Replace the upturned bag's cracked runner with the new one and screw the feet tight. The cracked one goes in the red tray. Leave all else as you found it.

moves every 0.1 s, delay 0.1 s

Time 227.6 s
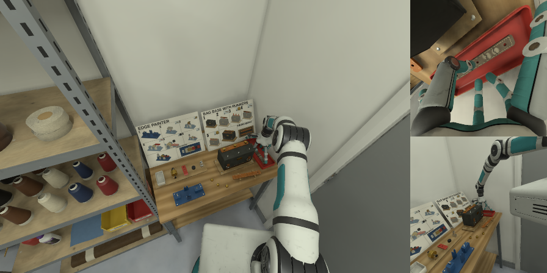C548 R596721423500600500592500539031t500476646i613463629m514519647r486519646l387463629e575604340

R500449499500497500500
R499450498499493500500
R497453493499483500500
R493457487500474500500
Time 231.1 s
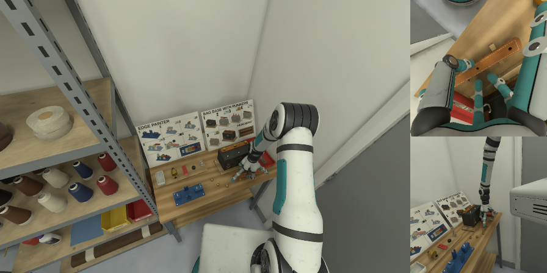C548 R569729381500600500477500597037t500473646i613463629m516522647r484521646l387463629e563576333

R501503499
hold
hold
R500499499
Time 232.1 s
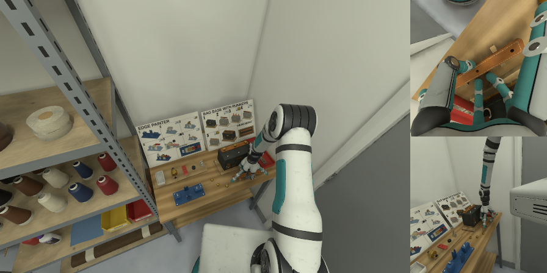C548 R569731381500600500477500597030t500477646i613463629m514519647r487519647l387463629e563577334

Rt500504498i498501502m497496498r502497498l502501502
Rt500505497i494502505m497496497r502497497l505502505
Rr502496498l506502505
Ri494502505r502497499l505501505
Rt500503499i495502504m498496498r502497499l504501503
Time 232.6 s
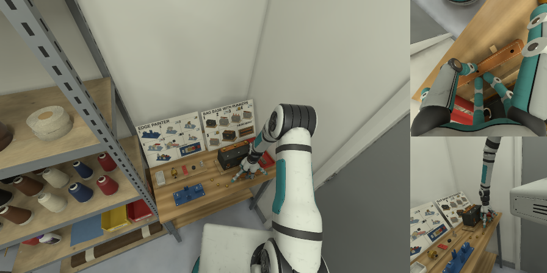C548 R569731381500600500477500597019t500484644i609465633m510515645r490515645l391465632e563577334

Rt500503499i494502504m498496498l506502504
Rt500504498i494502504m497495498r502496498l506502505
R501495499t500505498i494502504r503495498l506502504
R501489499t500506497i495502503m497494497r503495497l506502504
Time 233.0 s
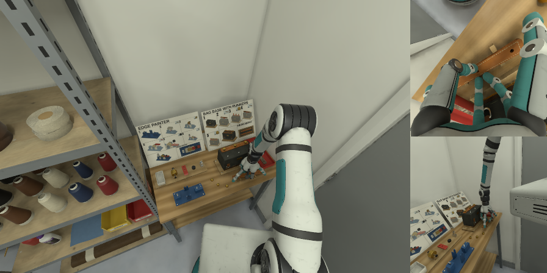C548 R569731381500600500477500597017t500484644i602467637m509514645r490514645l397467637e563577334

R500479499i495502503m497494497r503495497l504501502
R500470499i495502503l505502503
R501460500i496501503l506502503
R501454499i496501503l506502503
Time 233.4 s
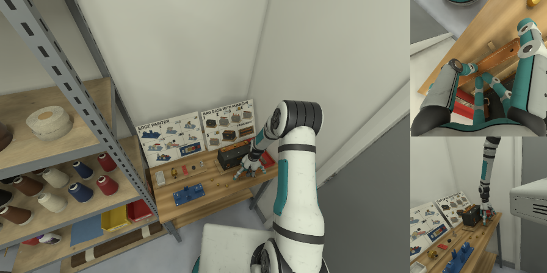C548 R569722381500600500477500597016t500483645i596469641m508513645r492513644l403468641e563571330

R501450499500499500500i495501503l505501502
R500450499499497500500i495501502l504501502
R498450502499495500500
R495453507500494500500
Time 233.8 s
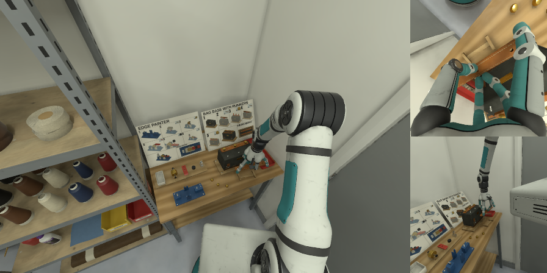C548 R569701381500600500475500597016t500483645i591470644m508513645r492513644l409470644e562557319

R486465519500494500500
R477480530499494500500
R473493535499494500500
R474501534500495501500
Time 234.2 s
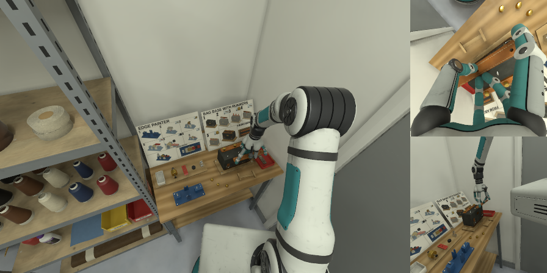C548 R563686389500600500466500594016t500483645i589471645m508513645r492513644l411471645e558553316

R481508524501497501500
R489513513
R496513505
R500509501
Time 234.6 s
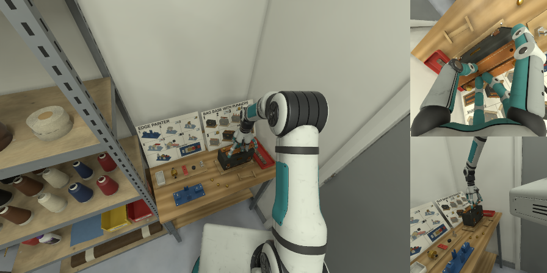C548 R554690400500600500462500592016t500483645i589471645m508513645r492513644l411471645e554560322

R501504499
hold
hold
R501500498
R500501498
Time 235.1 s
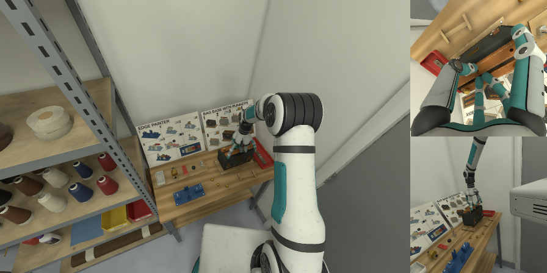C548 R554692400500600500462500592016t500483645i589471645m508513645r492513644l411471645e554562324

R500502498
R500503498
R501503498
R501504499
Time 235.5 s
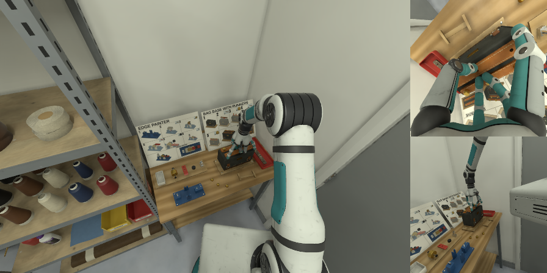C548 R553694400500600500462500592016t500483645i589471645m508513645r492513644l411471645e554562324

R501504499
R501504499
R501503499
R501503499
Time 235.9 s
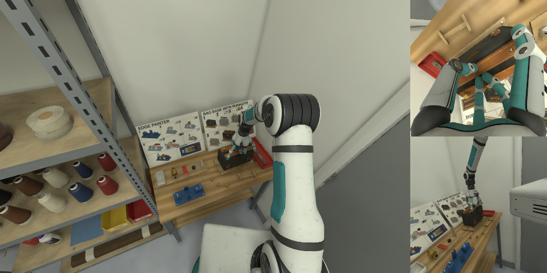C548 R553696400500600500462500592016t500483645i589471645m508513645r492513644l411471645e554563325

R501502499
hold
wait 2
Rt500506497i502500499m498496497r501496498l498499499
Rt500500499i510497495m501500499r498500500l489496494
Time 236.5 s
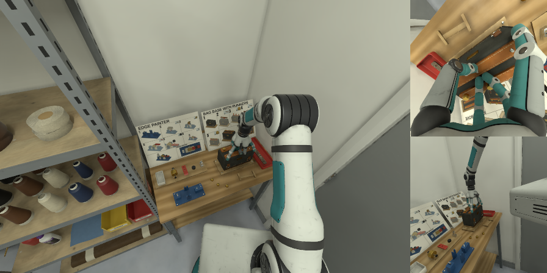C548 R553697400500600500462500592016t500483645i589471645m508513645r492513644l411471645e554564325

Rt500494501i518495489m505505501r495505502l483495490
Rt500492502i517495489m506506502r494506502l487496492
Rt500493502i512496491m505506502r495506502l488496491
Ri508497493l490497492
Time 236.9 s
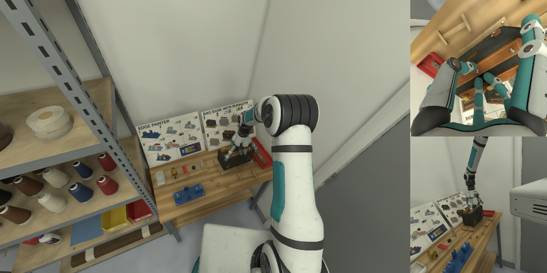C548 R553697400500600500462500592025t500479646i604466636m512517646r488517646l397466637e554564325

R501496499t500499500i505498495
R501490499
R500482495
R498476490i501500500
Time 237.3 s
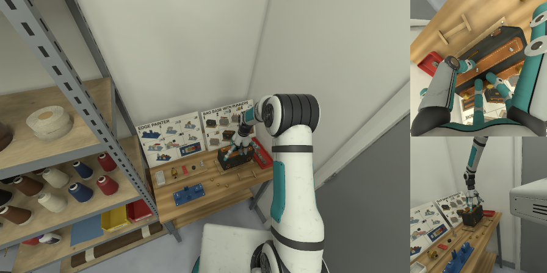C548 R553695400500600500462500592033t500476647i612464629m514520647r486520647l388464630e554563325

R496478484i500500501
R494484479i500500501
R494490479
R495494483
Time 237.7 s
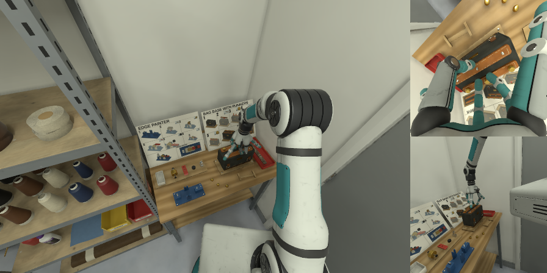C548 R552687394500600501462499592033t500476647i613463629m514520647r486520647l388464630e553556318

R497497489i501500499
hold
hold
Ri502499498
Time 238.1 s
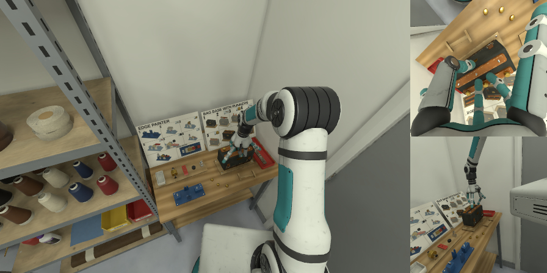C548 R550685390500600500462500592033t500476647i611464631m514520647r486520647l388464630e552553315

hold
Rt500497501i501500499m502502501r498502501l501500500
Rt500481505i494502505m511515505r489515505l507502505
Rt500459506i484505512m525534505r475534505l516505511
Rt500447501i478507514m533545500r467545500l520507512
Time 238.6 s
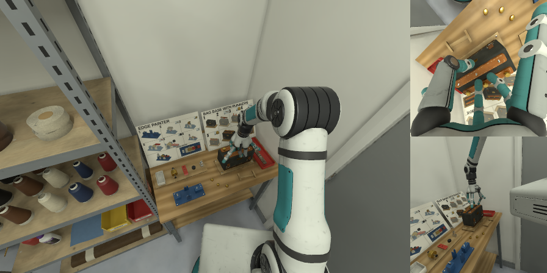C548 R550685389500600500462500592043t500470648i610464632m517524648r483524648l392465633e552553315

Rt500455495i482506509m528539495r472539495l516505508
Rt500473494l510503504
Ri496501501r493510496
hold
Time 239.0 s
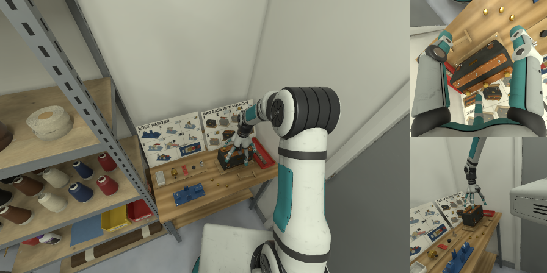C548 R550685389500600500462500592156t500413648i586472646m550569648r449570648l413472646e552553315

Rt500499499
R497499497t500509500i496501500m498498500r502498500l504501500
R490500493t500512500i493502500m496495500r504494500l507502500
R484500490t500511500i491503500m495492500r506492500l509503500
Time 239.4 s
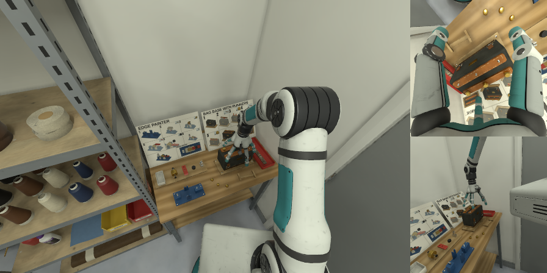C548 R549685389500600500462500592158t500412647i585472647m552572647r448572647l415472647e552553315

R480500489t500508499i490503499m494492499r506492499l509503499
R480500489t500505499i490503499m494491499r506492499l510503499
R480500489t500505500i490503500m494492500r506492500l510504500
R480501489t500504500i490503500m494491500r506492500l510504500
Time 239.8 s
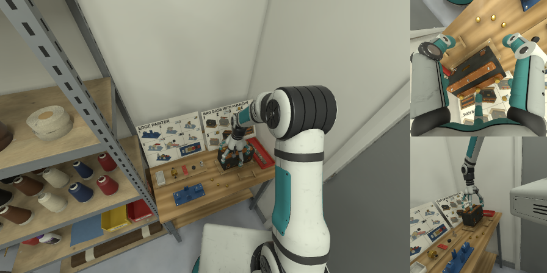C548 R541686385500600500462500592135t500425647i572476646m544561647r455561647l428476647e548551313

R480501489t500505500i490504500m494491500r506491500l510504500
R480500489t500506500i489504500m493491500r507491500l511503500
R480500489t500507500i489504500m493491500r507490500l511503500
R480500489t500508500i489504500m493491500r507490500l511503500
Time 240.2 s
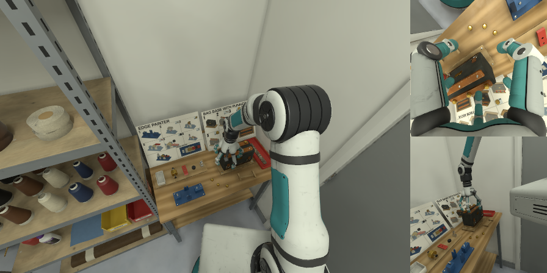C548 R532687381500600500462500592114t500432647i560481646m537551646r463551647l440481647e544550311

R480501489t500508500i489504500m493490500r507490500l511504500
R480502489t500509500i489503500m493490500r507491500l511504500
R481504489t500508500i489503500m493490500r507491500l511504500
R482508490t500509500i489503500m493490500r507491500l511504500
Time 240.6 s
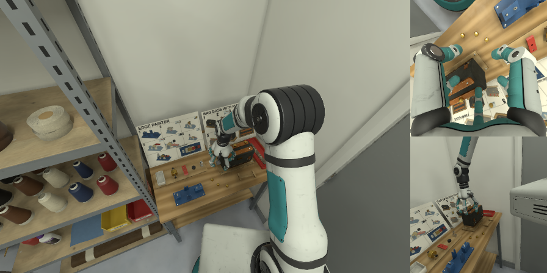C548 R523688376500600500462500592088t500442647i547485646m529540647r471540647l453485647e540549309

R484513491t500510500i489504500m493491500r507490500l512504500
R488516492t500511500i489504500m493491500r507490500l512504500
R492519494t500511500i489504500m493491500r507490500l512503500
R496521496t500511500i489504500m493490500r507490500l511503500
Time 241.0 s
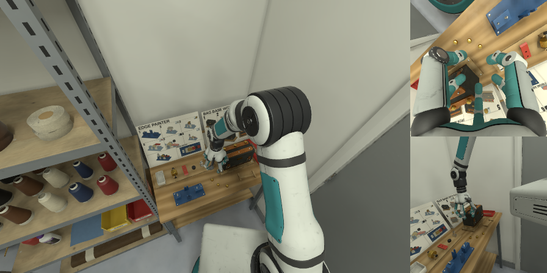C548 R516693373500600500462500592062t500454647i534489647m521529647r479529647l466489647e536552311

R498522498t500511500i490503500m497495500r503495500l505502500
R500522499t500511500i495501500m497495500r503495500l506502500
R501522499t500511500i496501500m498497500r502497500
R501522499t500506499i498501499m499498499r501498499l502501499
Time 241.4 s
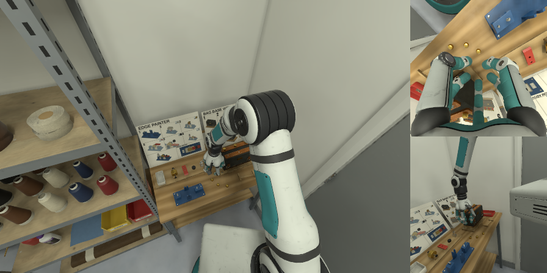C548 R514703372500600500462500592039t500468647i523493647m515521647r485520647l476492647e534557316

R501522498t500504498i493502497m495494497r505494497l507502497
R501522498t500501500i499500500m499499500r501499500l501500500
R501522499t500502500m501501500r500501500l499500500
R500521500t500503499i497501498m498497498r502497498l503501498
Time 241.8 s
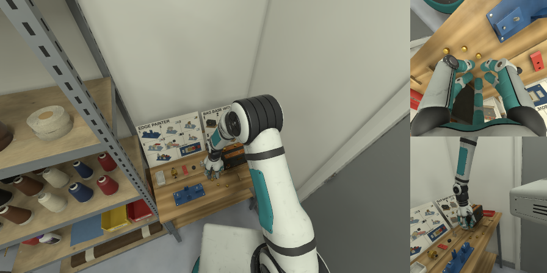C548 R514713372500600500462500592027t500475646i518494645m512516645r488516646l481494645e532563321

R500518499t500507497i490503495m494491495r506491495l511504495
R501512498t500509496i486505493m491488493r509488493l514505493
Ri490503495r506491495
R501500499t500495504i510497505m505508505r494508505l491497505
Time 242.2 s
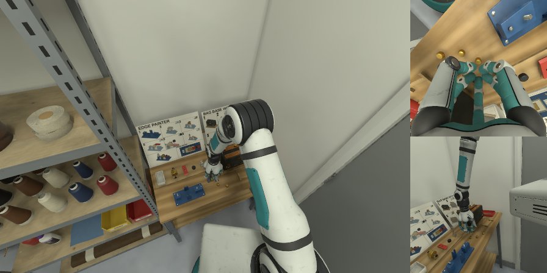C548 R514721372500600500462500592013t500481643i511496642m507510642r493510642l489496642e530569325

Rt500494504r493509505
hold
hold
R501508499m501501500
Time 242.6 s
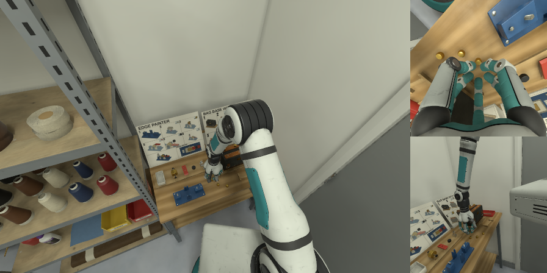C548 R514722372500600500462500592025t500478646i519493646m512517646r488516646l481494646e530569325

R501517499l499500500
R501522499
R501522498
R501517498
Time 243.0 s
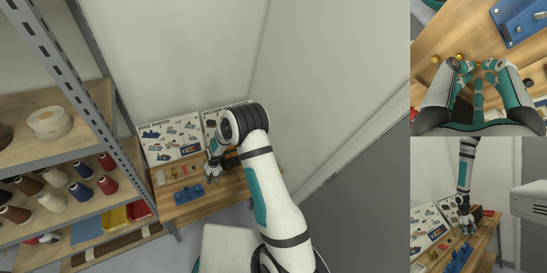C548 R514728372500600500462500592027t500478646i521493647m512518646r487517646l480493647e529574328

R501510499
R501504499
hold
hold
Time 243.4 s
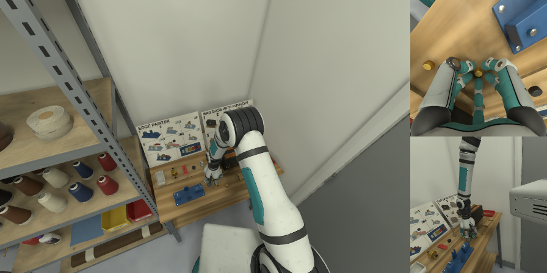C548 R514734372500600500462500592027t500478646i521493647m512518646r487517646l479493647e529579331

Rt500501500i498501500m500499500r501499500l502501500
Rt500505500i495502500m498496500r503497500l505502500
R500500499
Rt500505500i494502499m497496500r503496500l505502499
Rt500505500m497496500r503496500l504501499
